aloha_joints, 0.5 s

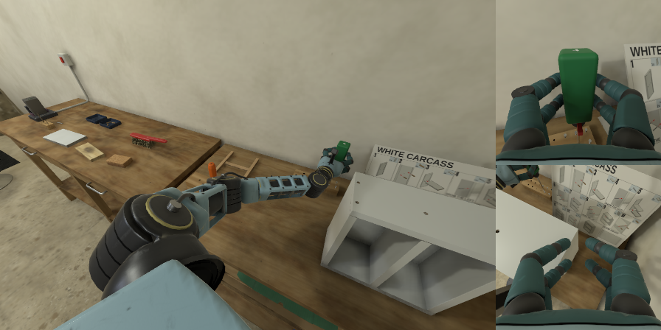R joints 96 24 -83 49 -72 68 -122, 693 -104 348, 34 51 -79, 83 -56 0, 20, tips 18 -18 131, 19 18 131, -19 18 131, -19 -19 131. L joints 44 36 -53 67 133 35 14, 749 338 209, 98 22 -2, 22 -98 -1, 35, tips 19 24 129, 19 -27 131, -19 -26 131, -19 25 130. Torso joints 790. Base. Head 54 40. Camera 106 70 660, 45 62 -64, 81 -59 0
[0.764, 0.628, -0.929, 1.169, 2.326, 0.614, 0.245, 0.31, 0.019, 0.024, 0.129, 0.019, -0.027, 0.131, -0.019, -0.026, 0.131, -0.019, 0.025, 0.130, 1.675, 0.413, -1.449, 0.857, -1.264, 1.183, -2.138, 0.18, 0.018, -0.018, 0.131, 0.019, 0.018, 0.131, -0.019, 0.018, 0.131, -0.019, -0.019, 0.131, 0.790, 0.000, 0.000, 0.000, 0.945, 0.694]

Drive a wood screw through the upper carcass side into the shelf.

[0.769, 0.614, -0.929, 1.146, 2.313, 0.606, 0.255, 0.18, 0.019, -0.014, 0.108, 0.019, 0.030, 0.081, -0.019, 0.030, 0.081, -0.019, -0.030, 0.085, 1.675, 0.413, -1.449, 0.857, -1.264, 1.183, -2.138, 0.17, 0.018, -0.018, 0.132, 0.019, 0.018, 0.131, -0.019, 0.018, 0.131, -0.019, -0.018, 0.131, 0.790, 0.000, 0.000, 0.000, 0.945, 0.694]
